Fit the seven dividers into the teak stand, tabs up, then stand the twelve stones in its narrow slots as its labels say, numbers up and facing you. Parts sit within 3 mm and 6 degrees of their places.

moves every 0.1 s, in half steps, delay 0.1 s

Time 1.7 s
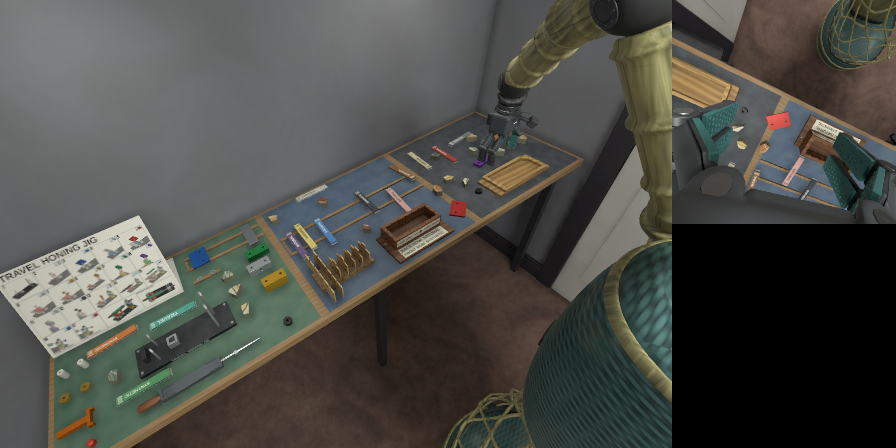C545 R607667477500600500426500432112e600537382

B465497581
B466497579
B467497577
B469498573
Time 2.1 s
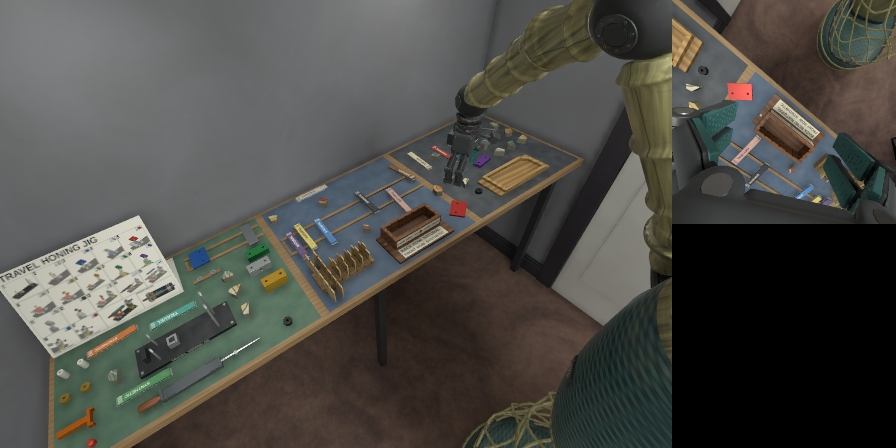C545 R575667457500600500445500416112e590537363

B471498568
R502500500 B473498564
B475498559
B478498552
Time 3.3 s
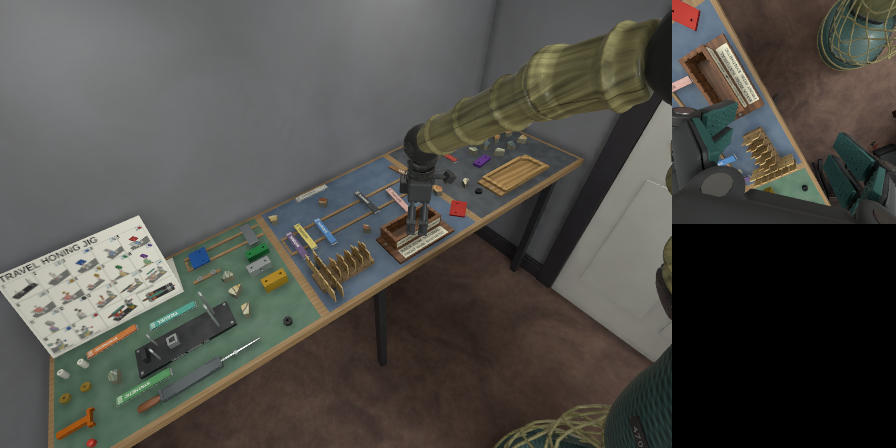C545 R539667415500600500478500402112e586537330

hold
R482508499500506500460 B500500500
R461522501500512500460
R432540504500518500460
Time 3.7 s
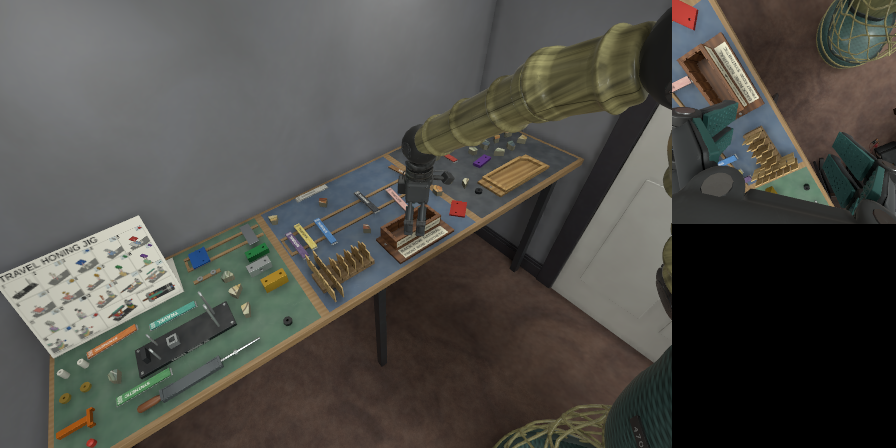C545 R536668415499600500475500403106e585537331

R410550504500526500460e420556504
R398556504500530500460e411570500
R391560505500532500460
R389562505502532500474
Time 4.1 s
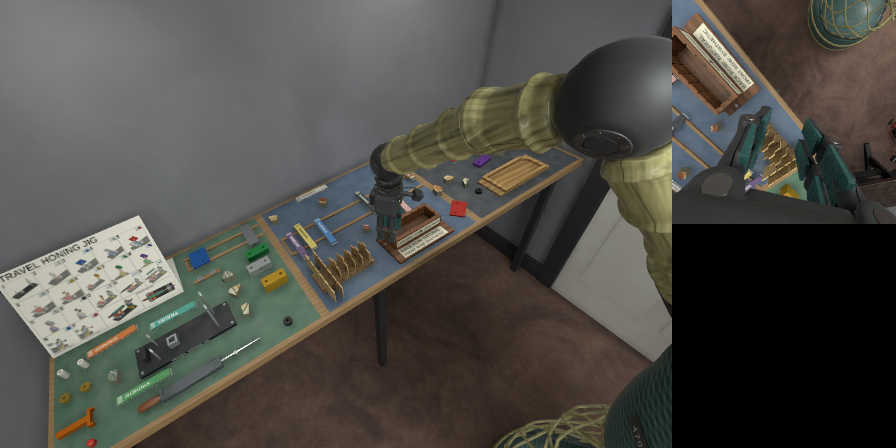C545 R517679416500600500457500410030e569549332

R389562507502534502500
R389560505500534502500e424584507
R389560505500534502500e428590507
R389562505502532502500e433592510
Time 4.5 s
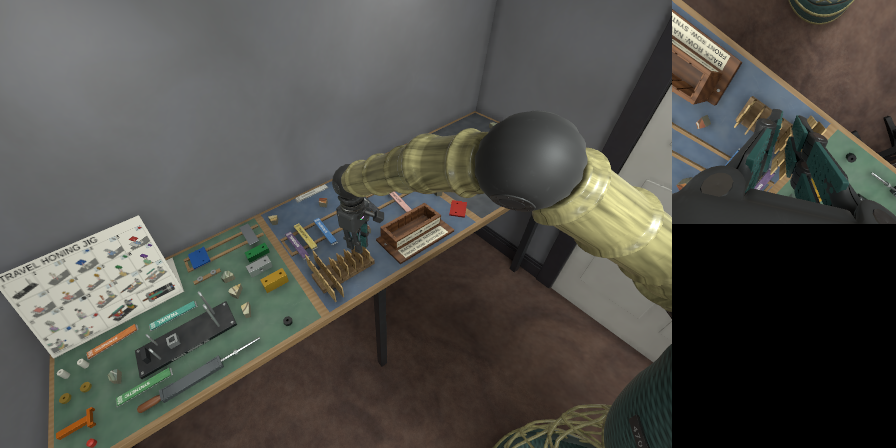C545 R493692417501600500436500423016e552567333

R391562507502532502500e441592514
R395556506502532502500e446590517
R406550503500528502500e456584519
R430538504500520502500
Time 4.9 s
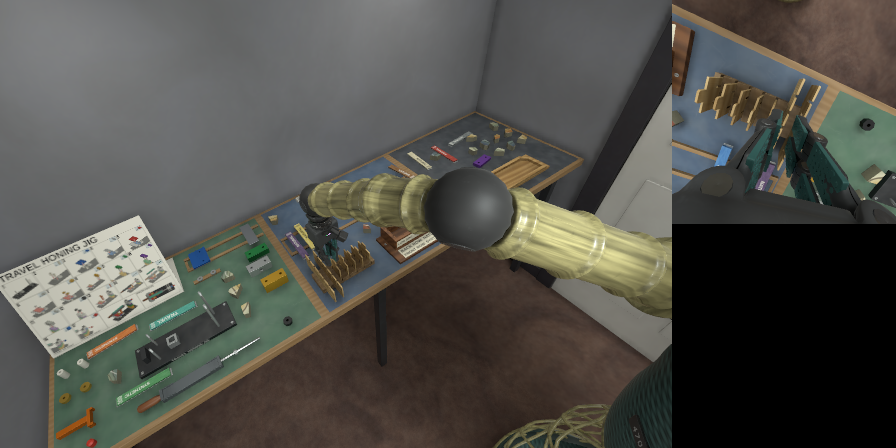C545 R470705418501600500420501440016e538587336

R457524504502514502500
R481508503
hold
hold
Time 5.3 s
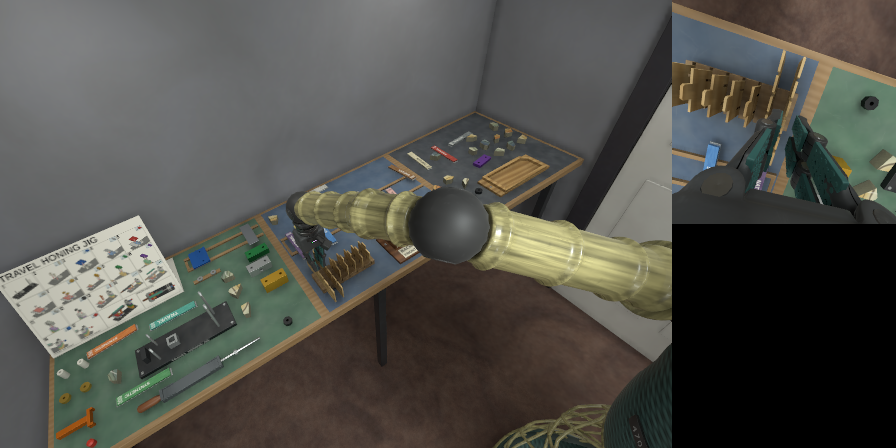C545 R462710418500600500415500447016e533597338

hold
R498516498
R499532496
R501548496
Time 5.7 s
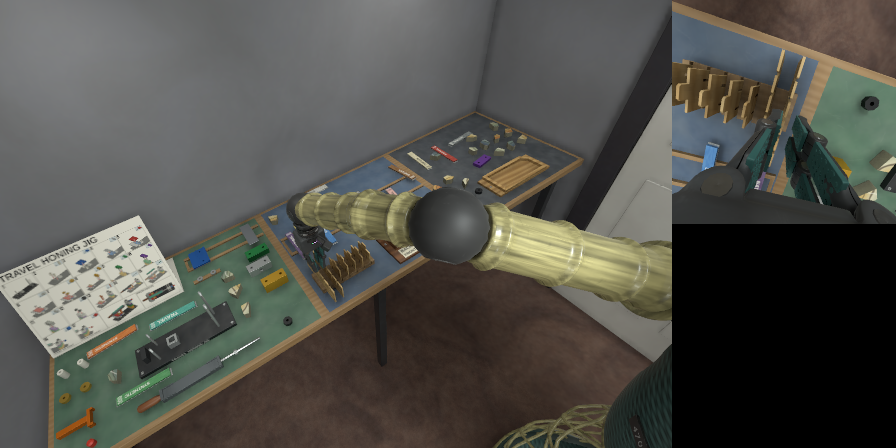C545 R462712418500600500415500447016e533597338

R501550496
R502542498
R500530498500500502484
R500514498
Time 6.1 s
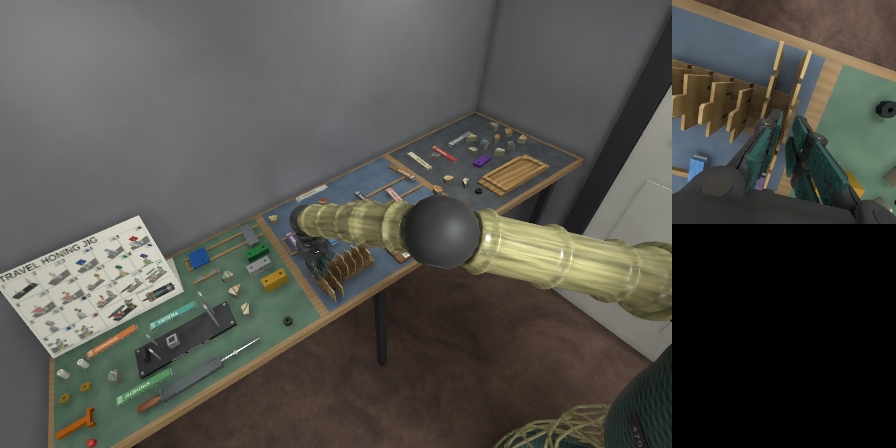C545 R462722418500600500415500447016e531602340

hold
hold
R500496500
R500482500e500496490
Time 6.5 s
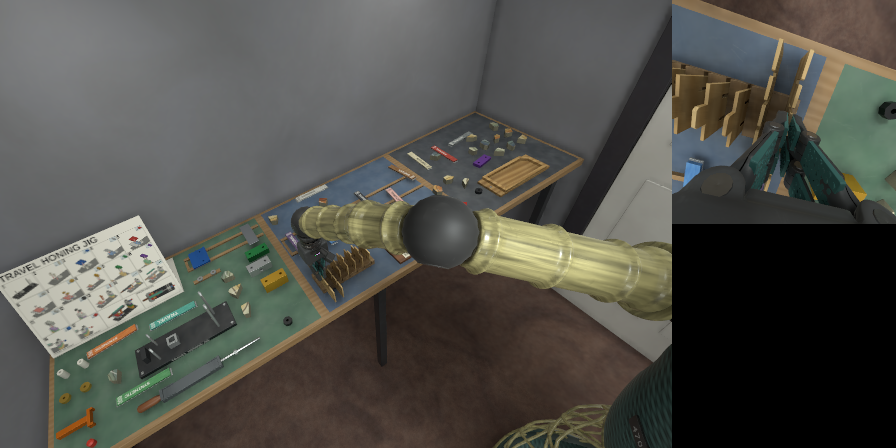C545 R462723417499600500415499447003e531603341

R500462500e504486487
R500434498
R504414501500502498500
R518410511500510498500
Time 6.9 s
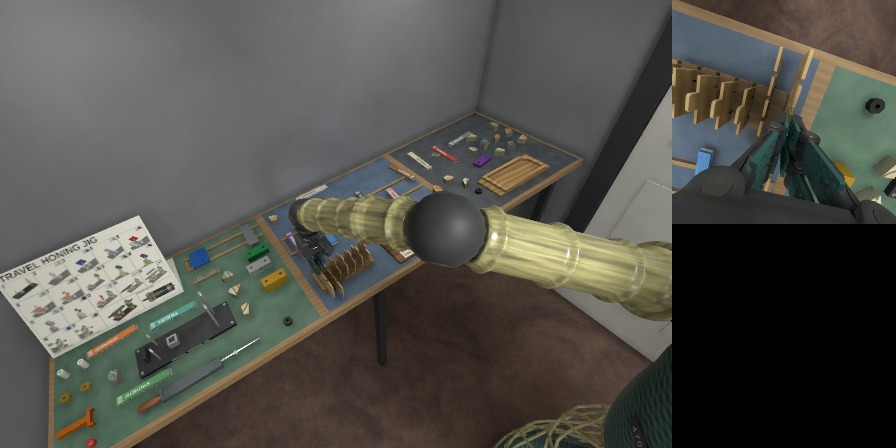C545 R462713417499600500415499447003e533599338

R535422522500518500500
R558456539500532500500e516466499
R580488553500544500500e509482506
R587504560498550500500e508488514
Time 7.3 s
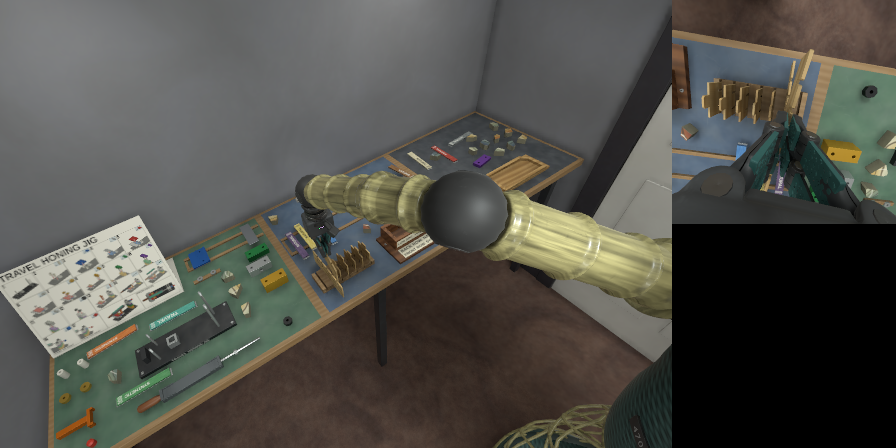C545 R472700424499600500407499464003e537589337

R589500561500550498500
R589498561500550498500
R589494561500550498500
R589494561500552498500e506494525
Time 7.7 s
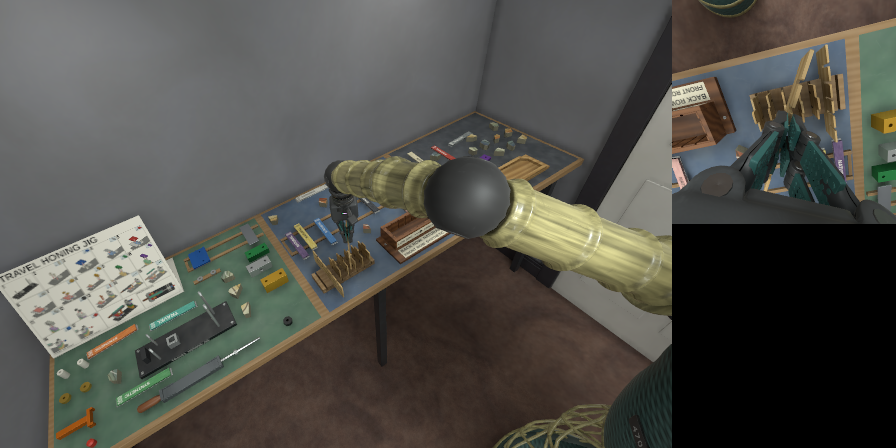C545 R491700437499600500400499501003e539586341

R589494561500552500500e504498523
R589494561500550500500
R589494561500550498500
R589496561500550498500
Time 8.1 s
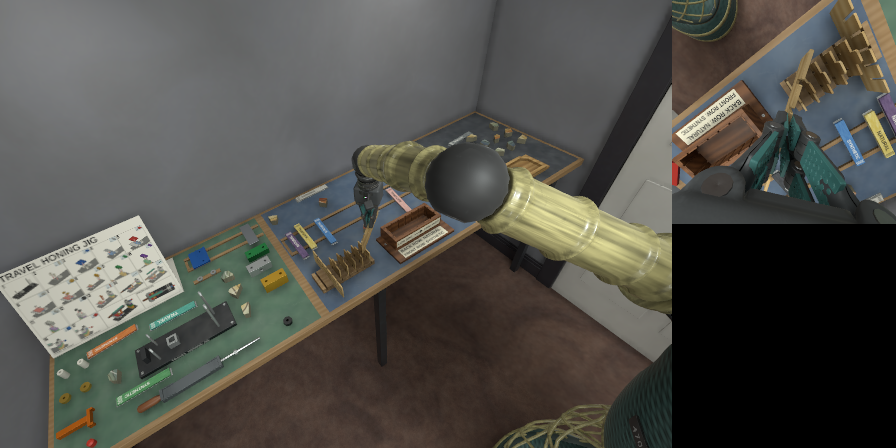C545 R510699451499600500408499539003e541585347

R589500561500550498500e503506539
R587502560500548500500e503508541
R587504558500546500500e504510545
R584506556502544498500
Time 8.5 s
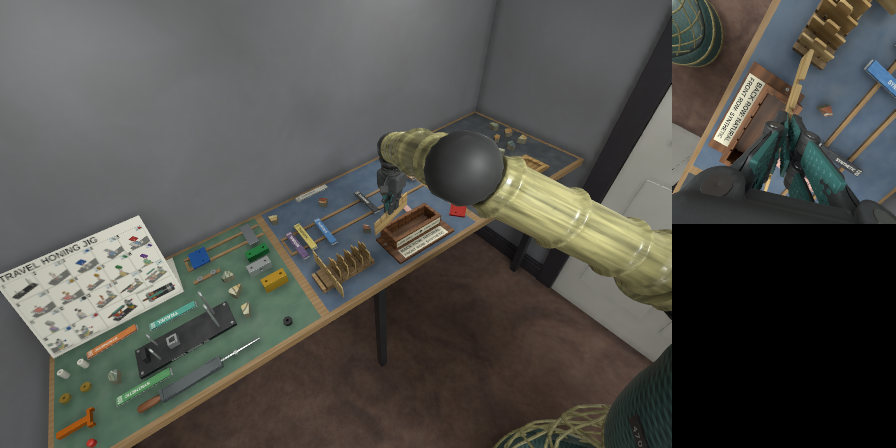C545 R529699464499600500428500569003e542585357

R576512550500540498500
R549524531500526500500
R522534514500512500500
R506534503
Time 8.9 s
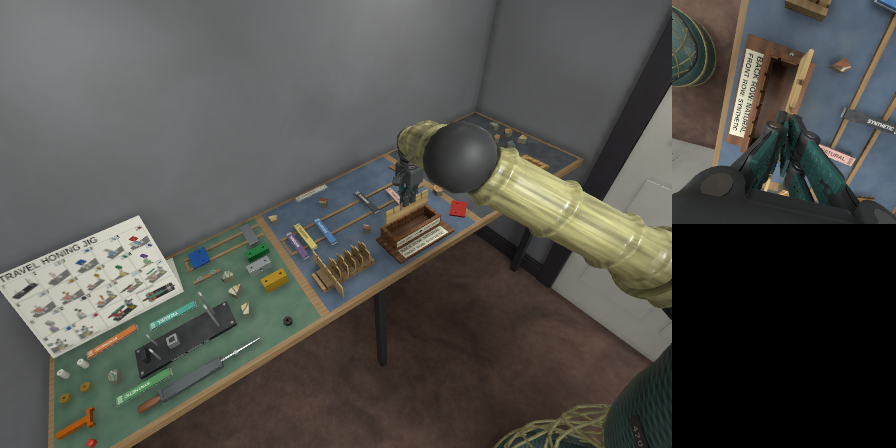C545 R543703473499600500447500585003e543587367

R500526498
R501514496
hold
hold
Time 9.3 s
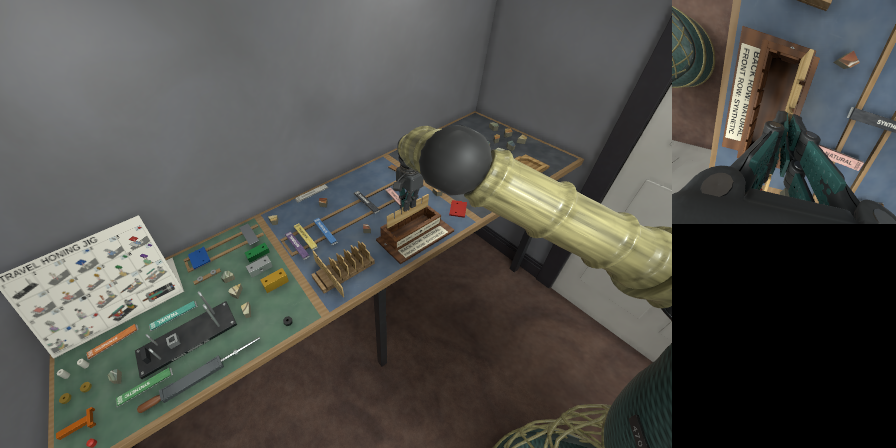C545 R543708474500600500448500585003e542590369

hold
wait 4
R498498498
R499500494502500500500e494506491
R501504494
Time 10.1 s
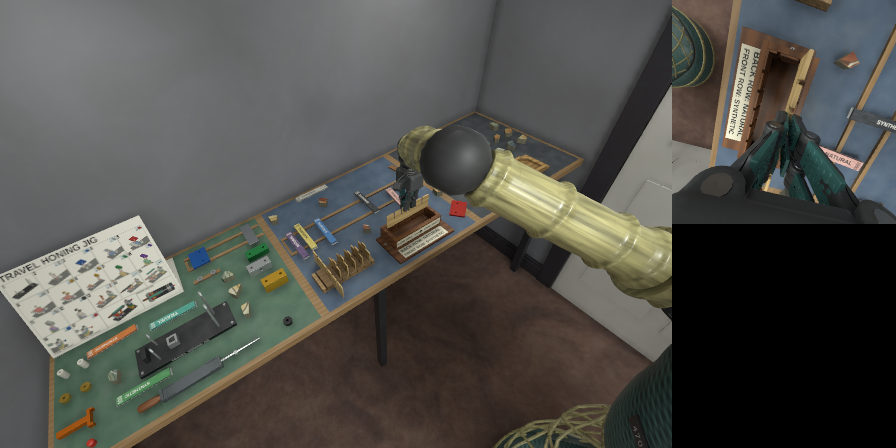C545 R543708473499600500447500585003e542590369

R501504496
R500504498
R500504500
R500504500
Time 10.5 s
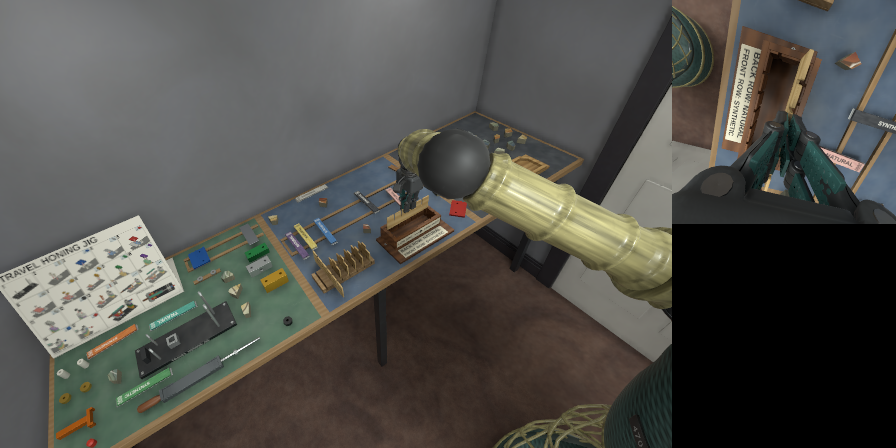C545 R543709473499600501447499585003e541591367

R500504500
R500504498
R500504498
hold
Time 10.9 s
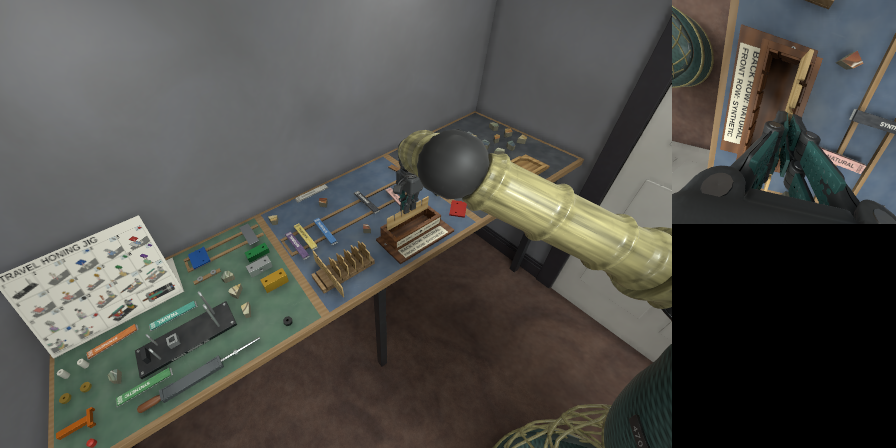C545 R543710473499600501447499585003e541591368

hold
hold
R500512500
R500528500
R500536500
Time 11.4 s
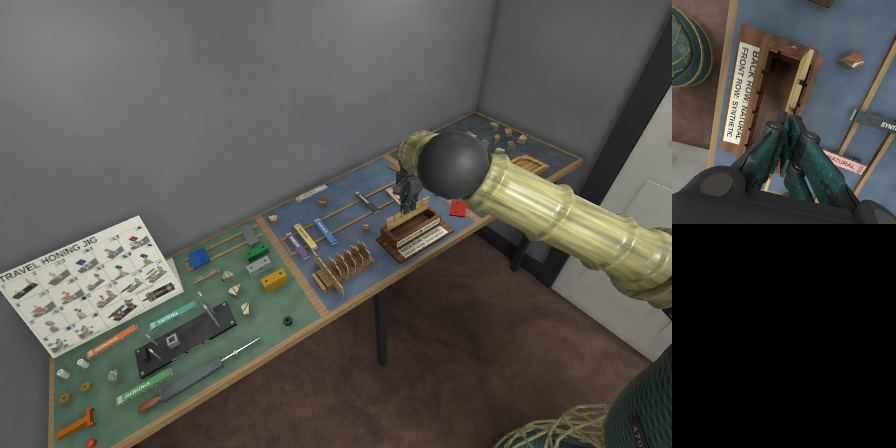C545 R543711473499600501447499585003e541592369

R500538498
R500534498
R500526498e493520505
R500514500
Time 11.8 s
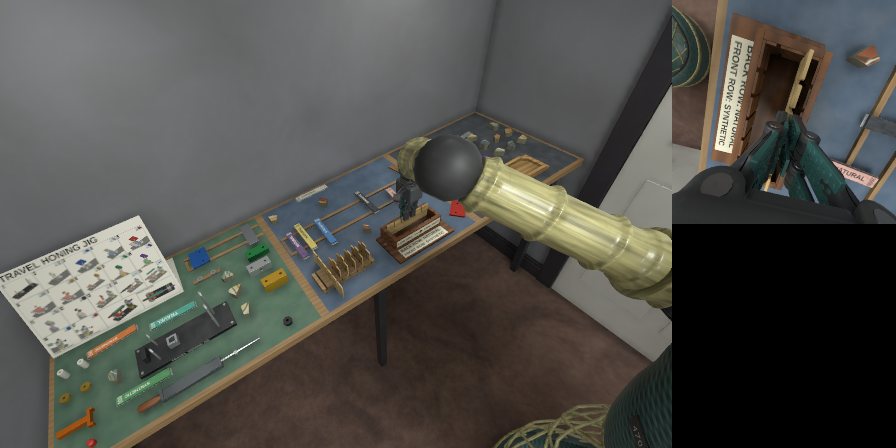C545 R543720473499600501447499585003e540595371

hold
hold
R500498498500500500510
R500500498500500500506
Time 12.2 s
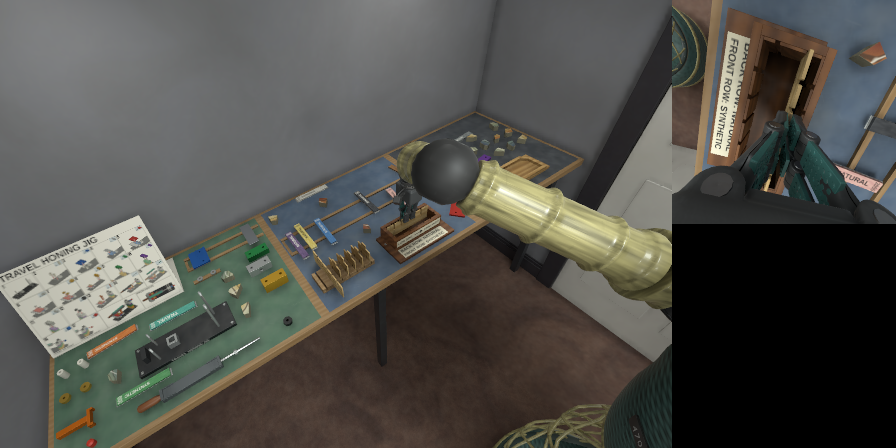C545 R543721473499600501447499585003e540597371

hold
hold
R500496502
R498480500
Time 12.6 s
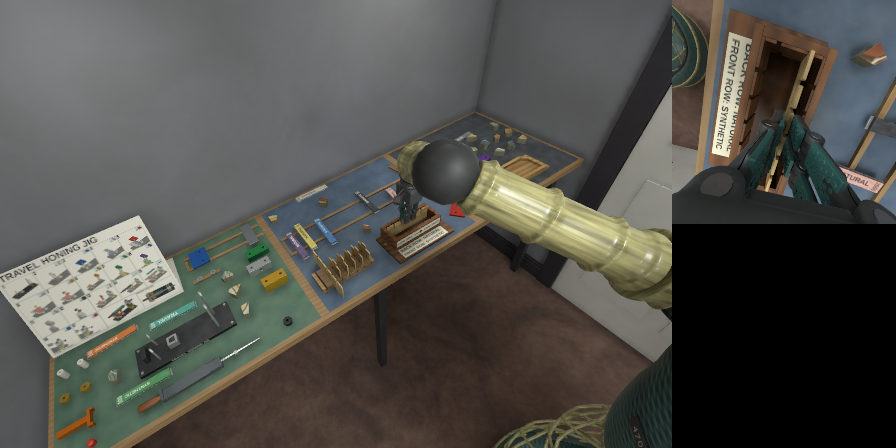C545 R543721473500600501447499585011e540597371

R492464497500496500500
R468458476500480500500
R437462454500462500504
R411472439502450500500e491484439
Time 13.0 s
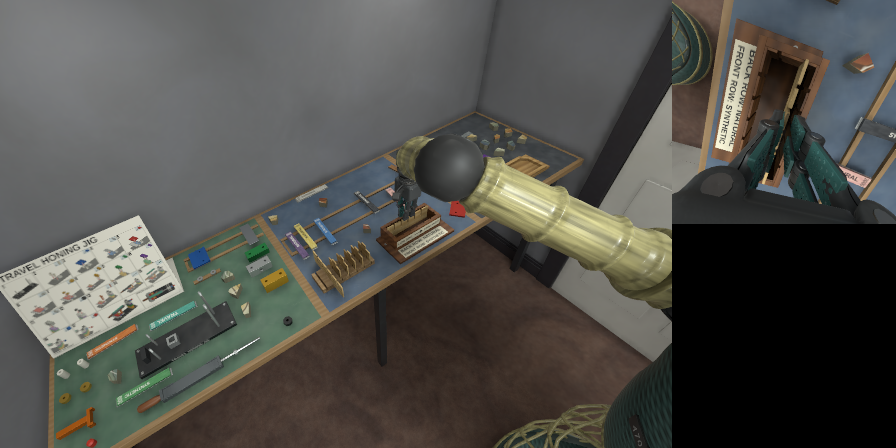C545 R540716471499600500442499582012e540593368

R400482435500444500500e489490439
R398484435500440498500e491492446
R398482435500440500500e495490450
R398482435500440500500
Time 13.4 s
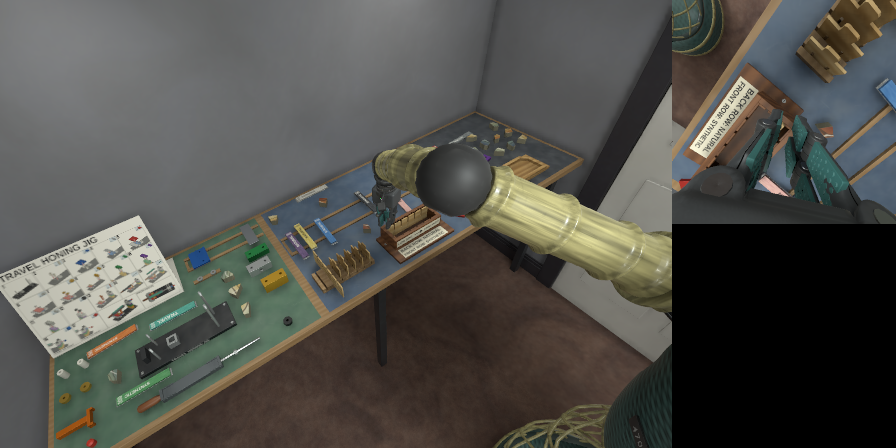C545 R520711458500600501415499552016e539590356

R396482435500442500500
R396486433500442500500
R398492433500440502500e495502469
R401500431498438502500e491510472
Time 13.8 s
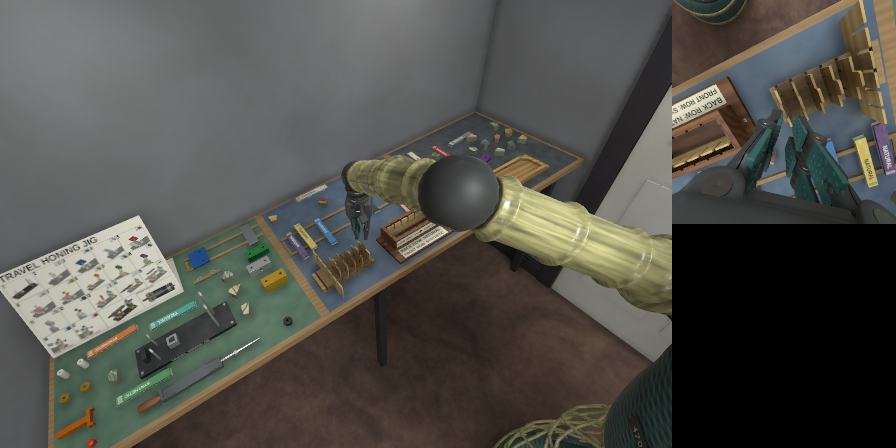C545 R497707443500600501401500510016e538589346

R405512430498438500500
R413524432500442500500
R425532440500450502500
R449526456500464502500
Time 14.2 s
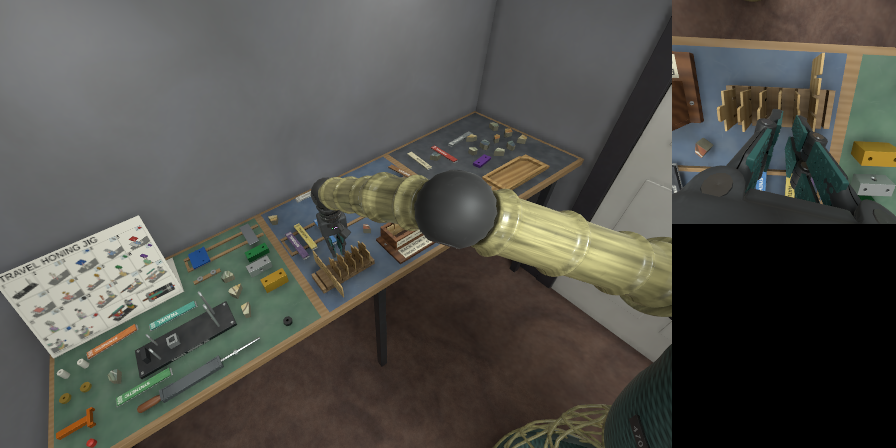C545 R477710428500600501406500465016e536592341

R470518472500478502500
R486508487500488502500
R496502497
R500500500
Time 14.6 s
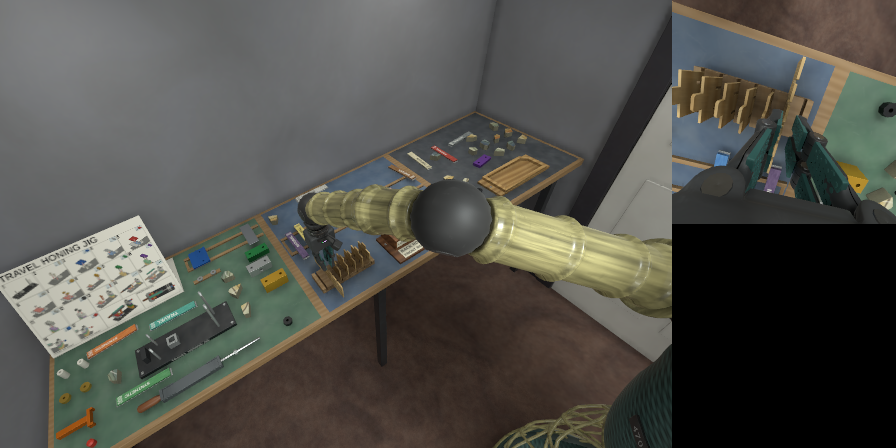C545 R469714421499600501415500447016e534595340

hold
R500500498
R502510500500502500500e496510497
R502522500e494516499
R502532500e493518505
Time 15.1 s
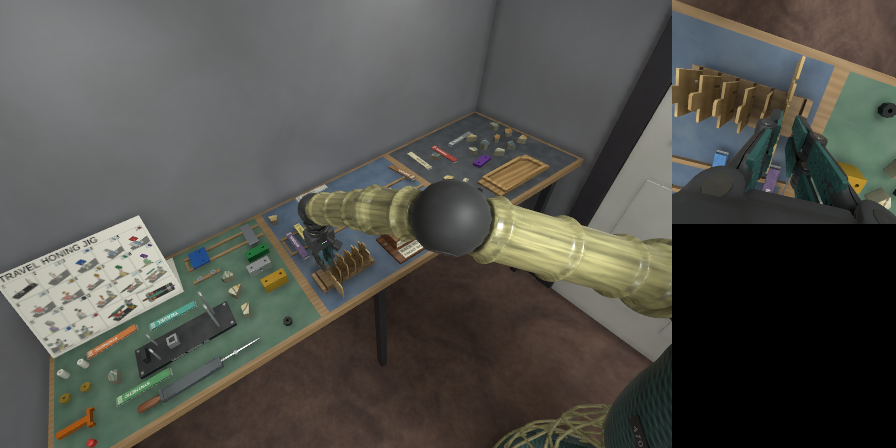C545 R469715421499600501415500447016e534596340

R502532500e493518507
R502526500
R500518500500500500484
R500510498
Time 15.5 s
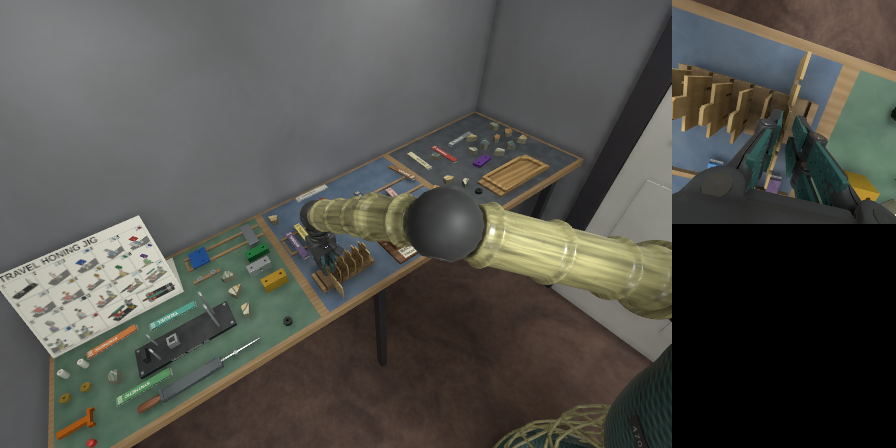C545 R469721422499600501415500448016e533599341

R500504498
hold
R500498500
R500482500
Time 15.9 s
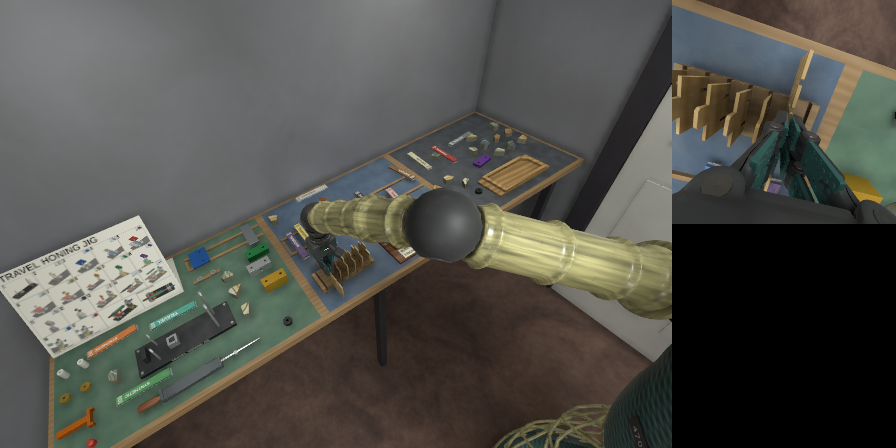C545 R469723421499600500415500448003e532600342

R500462500
R502432498
R504410501500502500500e517456483
R520410512500512500500e519456483
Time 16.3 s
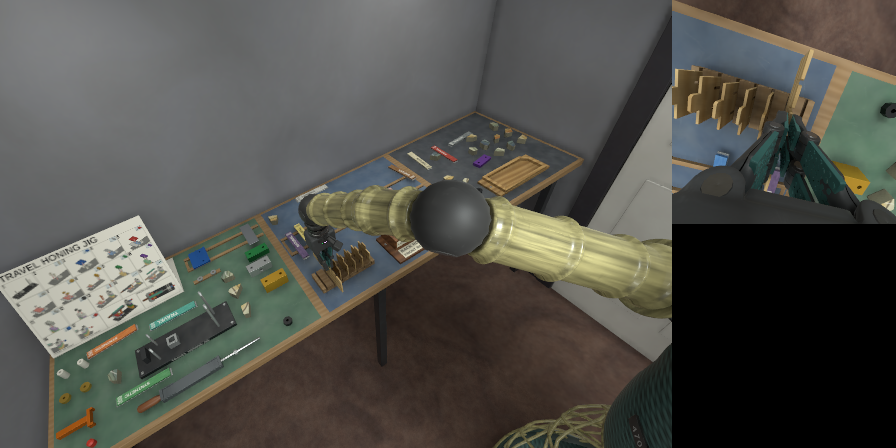C545 R469713422499600501415500448003e534595340

R540428524500522500500
R566462538498536500500
R587490550498546498500
R596504554500552498500e506488511
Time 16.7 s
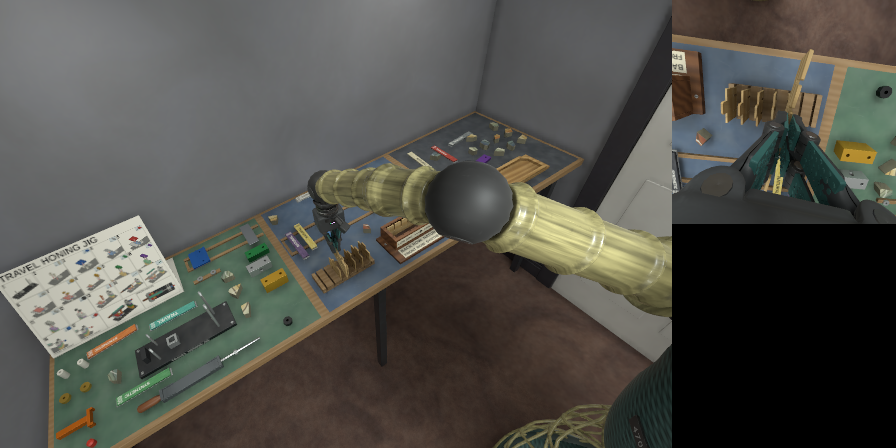C545 R480700428499600500406499467003e539586339

R596500554500554498500e504492509
R596494552500556500500e506492513
R596492554500556500500
R596492554500556498500
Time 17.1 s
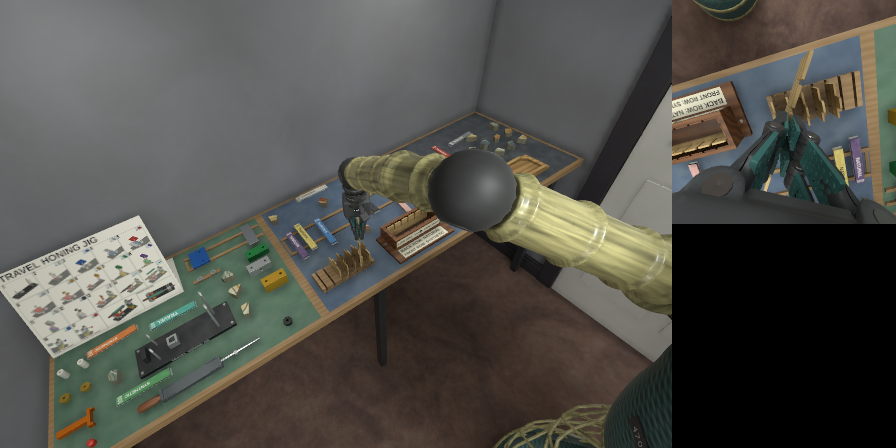C545 R501700440499600500400499507003e540583342

R596492552500556498500
R596492552500558498500e504498523
R598494552500558500500e503502527
R596498552500556500500
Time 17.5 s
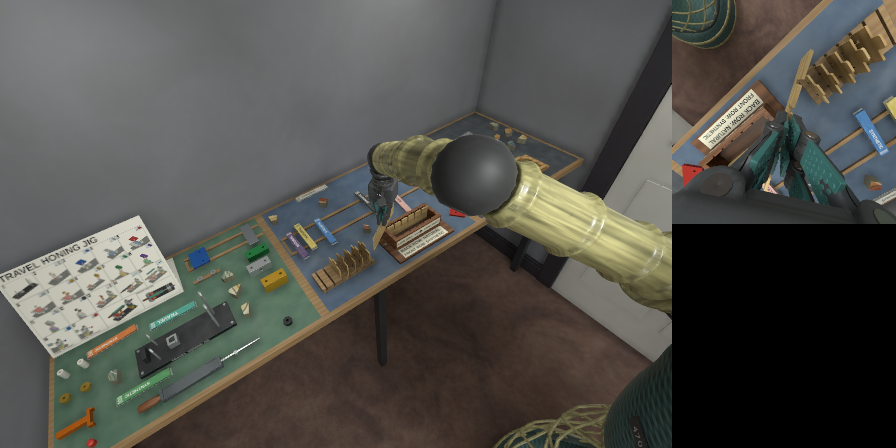C545 R522698451499600500412499548003e542581347

R597502550500554498500
R593506549500552498500
R584512543500548498500e499514538
R556524528500532498500e493522529
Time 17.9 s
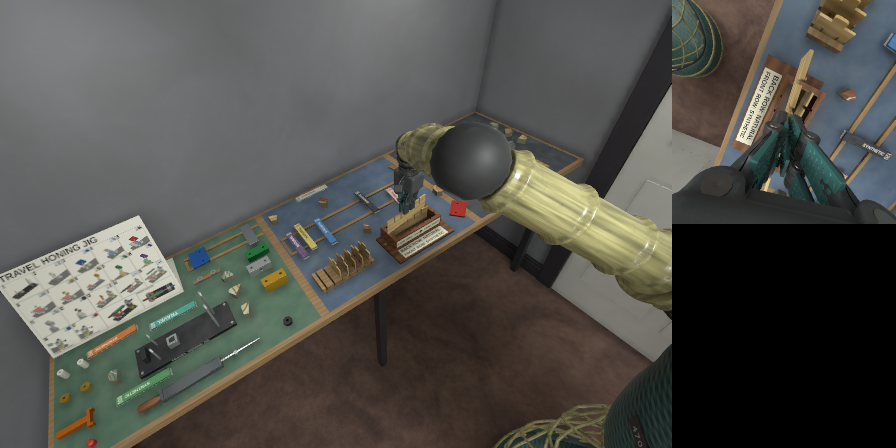C545 R542699463499600500438499579003e544582356

R526536513502514498500e492522521
R508536503502504500500e492520513
R500526498e494514509
R500514498500500500500
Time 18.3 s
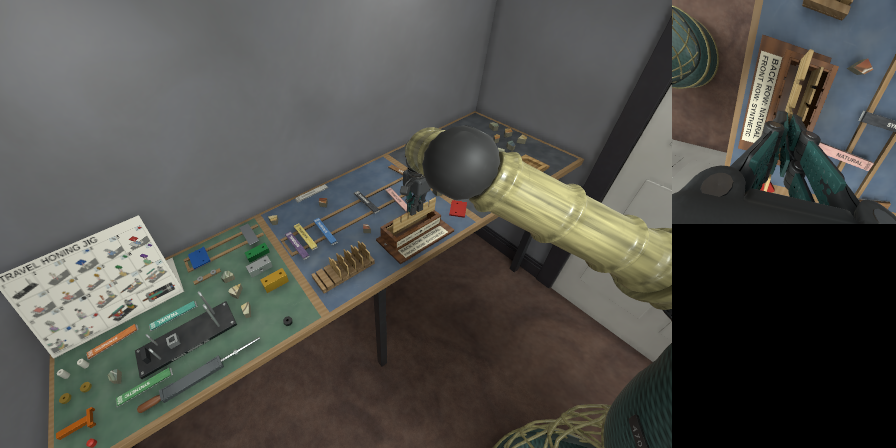C545 R548706466500600501448499585003e542586362

hold
hold
hold
R500500498
R500504498
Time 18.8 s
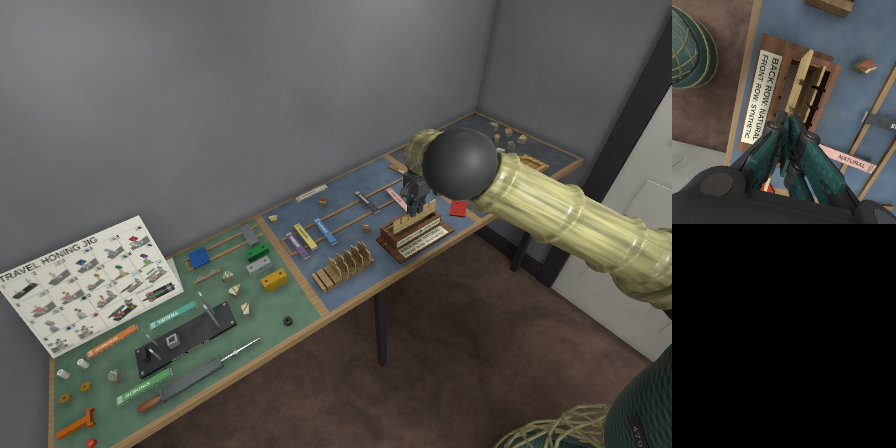C545 R548708466500600501448499585003e542587362

R500506500
R500504500
R500504500
R500504498
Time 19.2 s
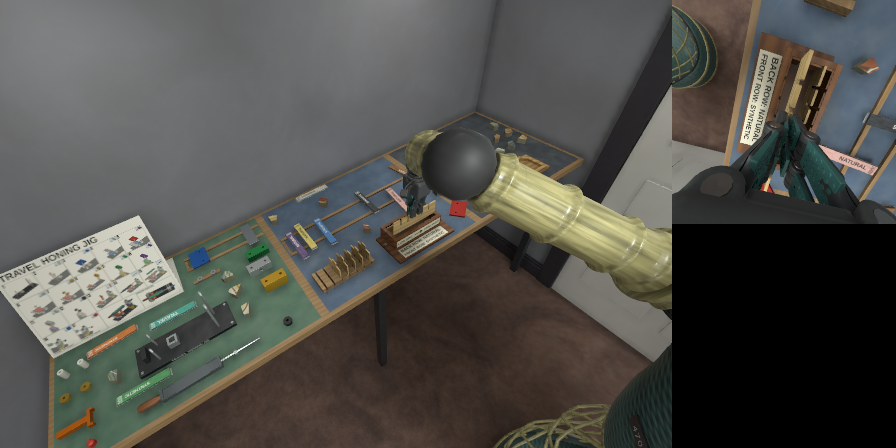C545 R548709466500600501448499585003e542587363

R500504498
hold
R500504500
R500504498
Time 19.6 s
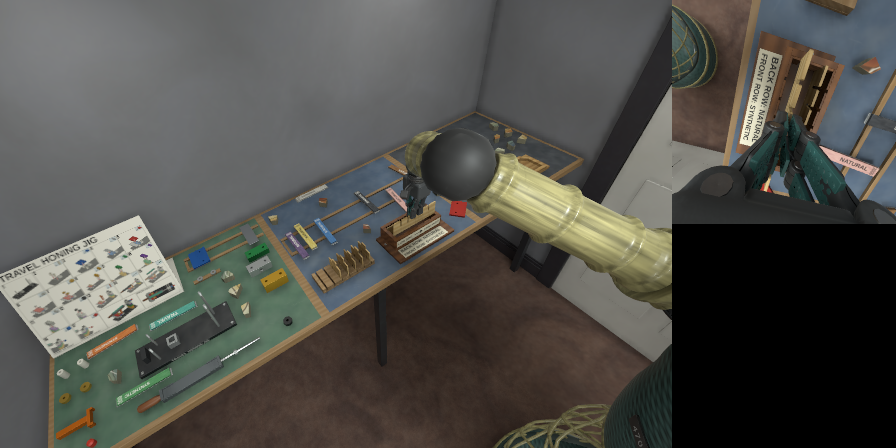C545 R548710466500600501448499585003e542588363

R500504498
hold
hold
hold
R500512500
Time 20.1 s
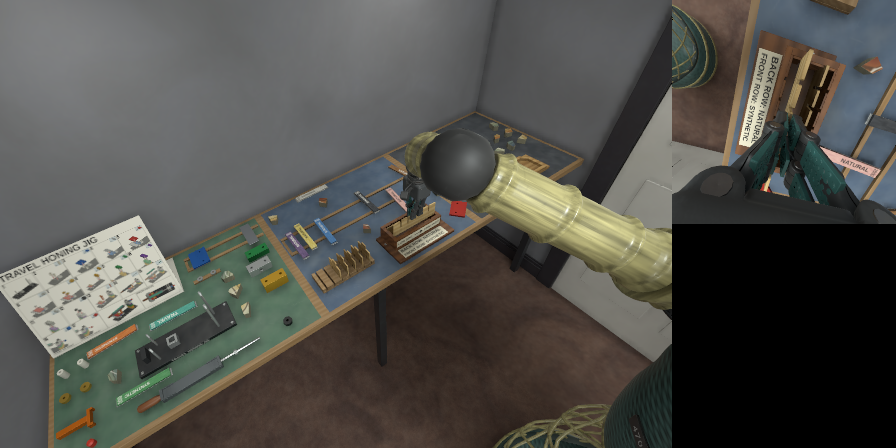C545 R548711466500600501448499585003e542588363

R498526500
R498536500
R500538498e492522511
R500534498e492522509
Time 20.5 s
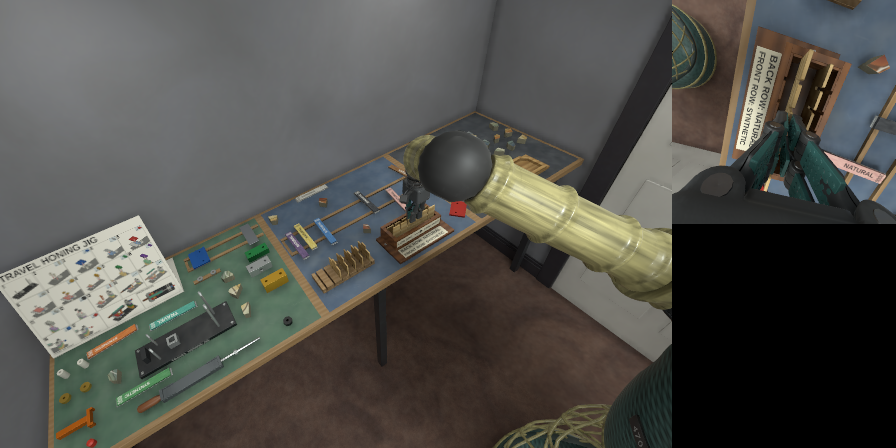C545 R547716466500600501448499585003e541590365

R500526498
R500514498
hold
hold
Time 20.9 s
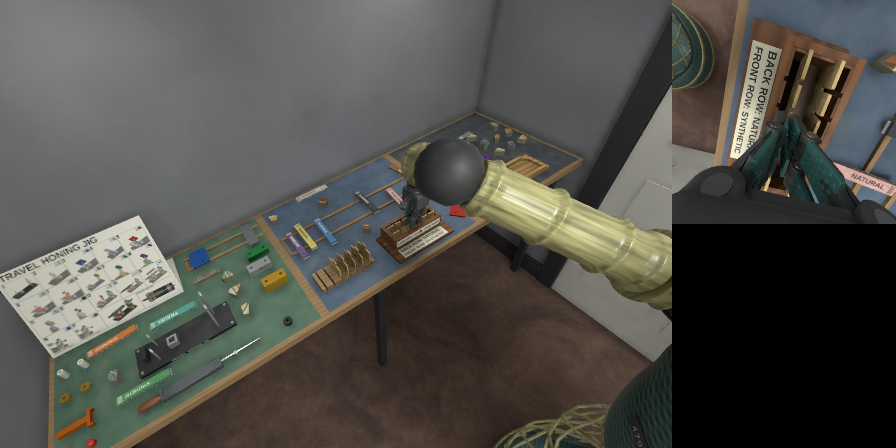C545 R547721466500600501448499585003e540594367

R500502500500500500510
R500502500500500500506
hold
hold
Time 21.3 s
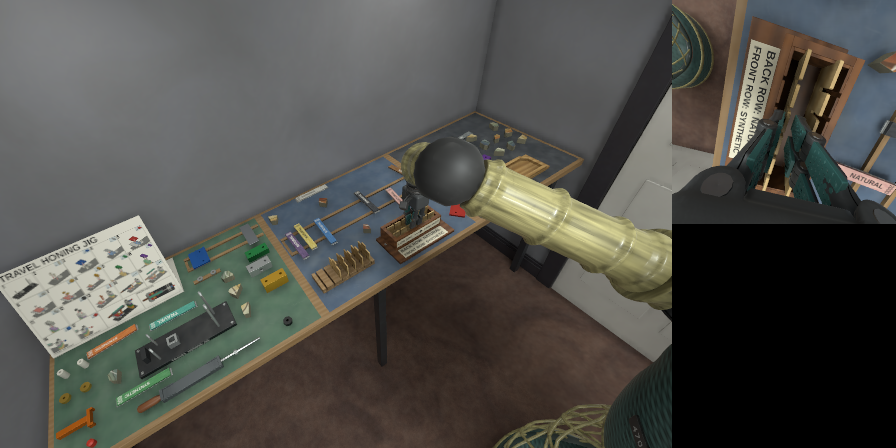C545 R547721466500600501448499585015e540594367

R502490498
R500470498
R487458492500486500500
R463462479500462500500e505474472
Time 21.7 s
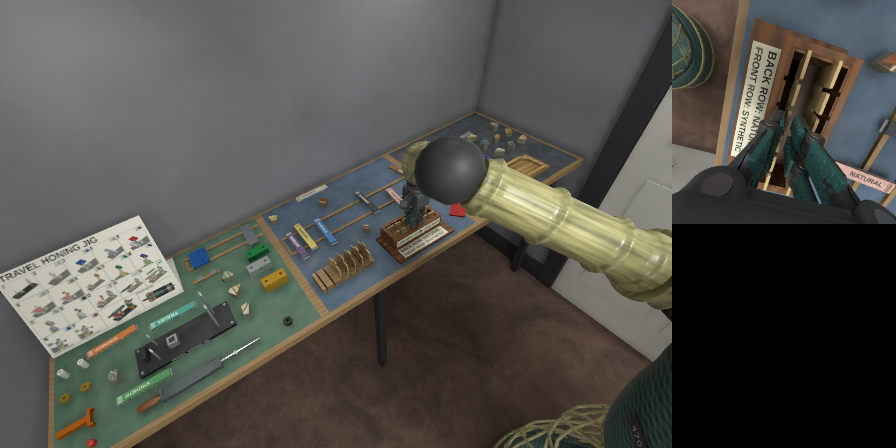C545 R547719466500600501448499585012e540592366

R442474469500444500504e502478468
R433486464500434500500e501482470
R431490463500432500500
R429490463500432500500
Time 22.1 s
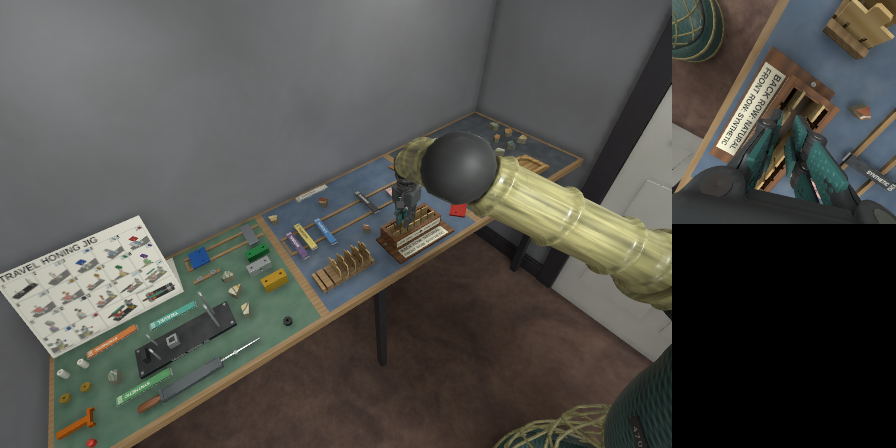C545 R537713460500600501420499560016e541587360

R431488463500430500500
R432490461500430500500e505484481
R430492461500432500500e502490480
R428496461500432500500e502492486
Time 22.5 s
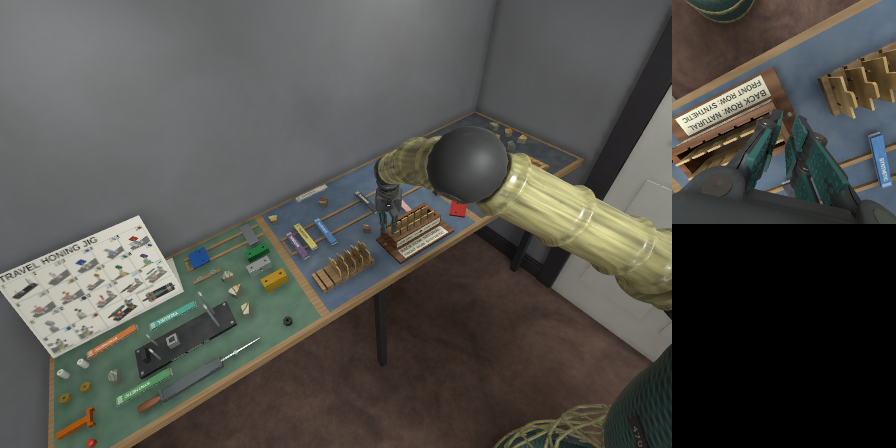C545 R522711452500600501401499512016e543583355

R427496465500434500500e503492492
R433500468500438500500e503496496
R444502474500450502500e500498500
R461502481500466502500
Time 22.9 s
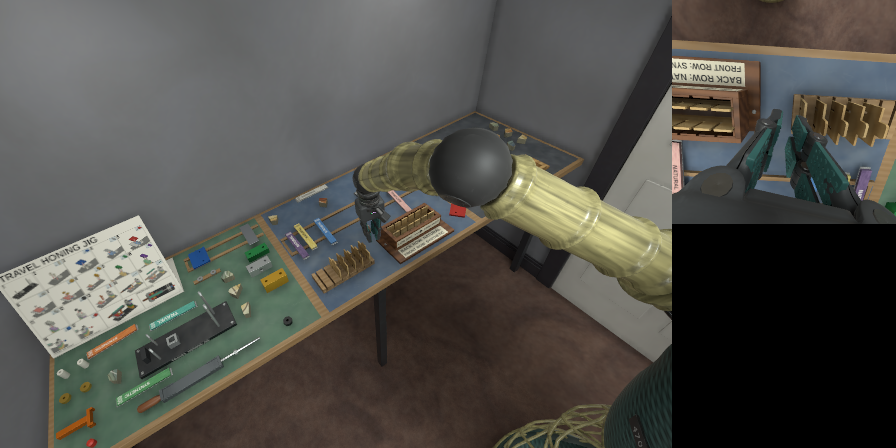C545 R506711444500600501407501463016e543582353

R477500490500480500500
hold
hold
hold
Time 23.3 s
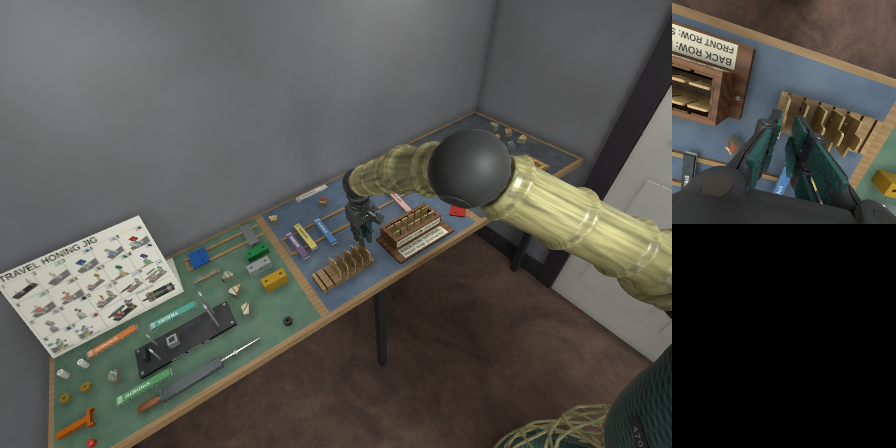C545 R500711441500600501415501447016e542582353

hold
hold
R502500498
hold
hold
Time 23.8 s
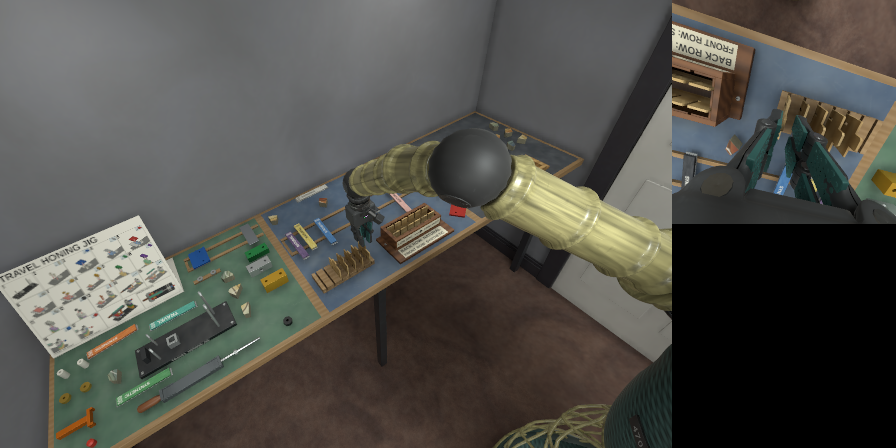C545 R501711441500600501415500448016e543582353

hold
R500510500
R500522500
R500530500500498500500
R500532500
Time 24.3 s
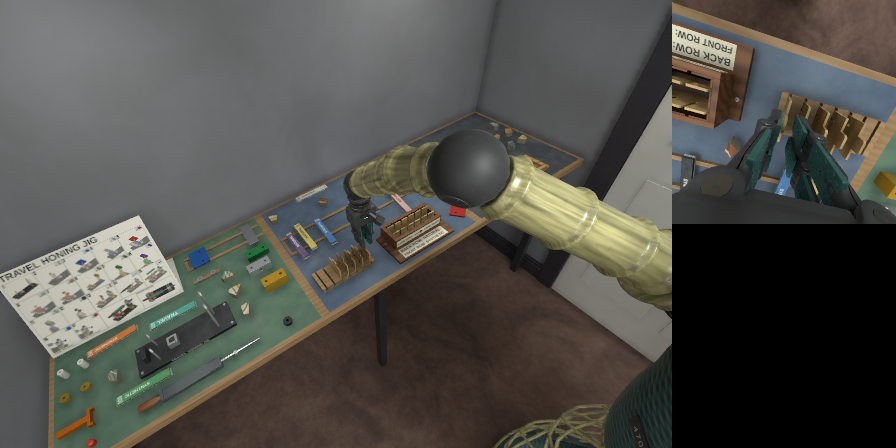C545 R501713441500600501415500448016e542583354

R500528498
R500520498
R500510500
R500502500
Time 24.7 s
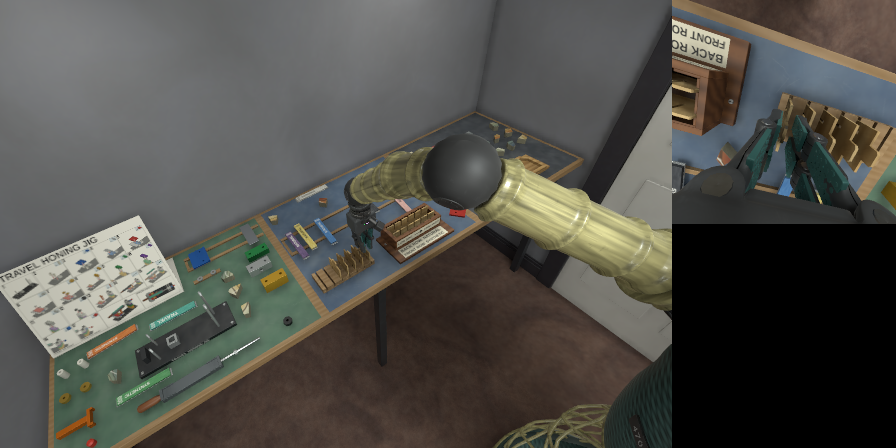C545 R501720441500600501415500447016e541586356

hold
R500498498500500502484
hold
hold
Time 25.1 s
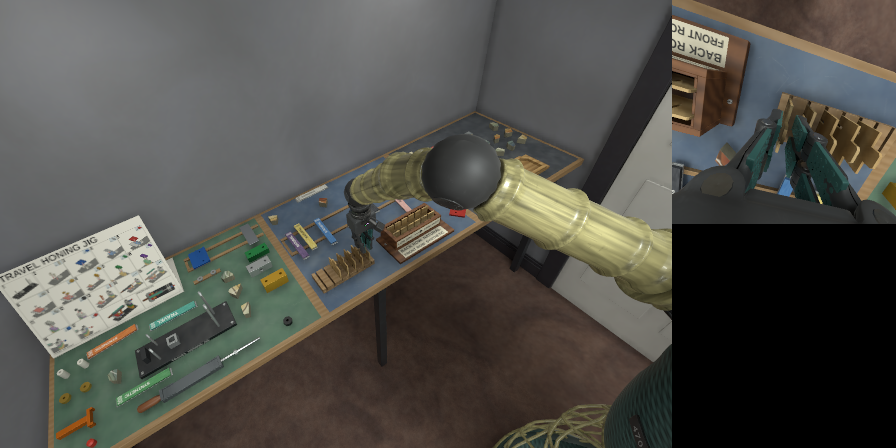C545 R501720441499600501415500447014e541586356

hold
R500496500
R500482500
R500464500
